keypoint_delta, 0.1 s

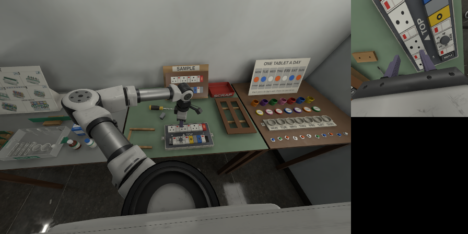R 39 569 403, 0 100 -1, -18 -1 -98, 52. Base. Head -4 53. Camera 652, 0 79 61, 100 0 0

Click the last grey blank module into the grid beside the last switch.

R450502536508500498492500502 B500500500 E499500
